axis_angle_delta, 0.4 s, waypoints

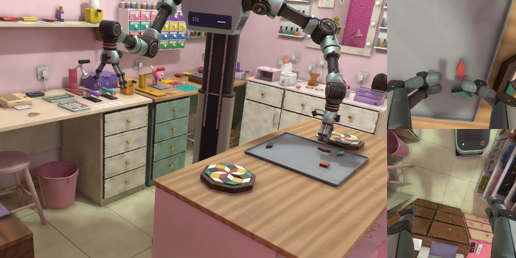R 550 -282 243, 0 0 -100, 0 100 0, 126, tips 0 -75 146, 12 74 147, -12 74 147. L 196 647 63, 1 1 -100, -97 23 -1, 31, tips 0 24 129, 12 -23 131, -12 -23 131. Base. Camera 1912 677 629, -88 -35 -33, -39 92 8

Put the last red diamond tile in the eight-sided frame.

right position: 0.2 0.0 -0.1; rotation: 0.80 0.60 -0.02 0.2; thumb: 0.0 0.0 0.0; index: 0.0 0.0 0.0; middle: 0.0 0.0 0.0
left position: 0.1 0.0 0.0; rotation: 0.20 0.90 -0.40 0.3; gripper: 3.1; thumb: 0.0 0.0 0.1; index: 0.0 0.0 0.0; middle: 0.0 0.0 0.0
base: -0.8 0.0 1.2
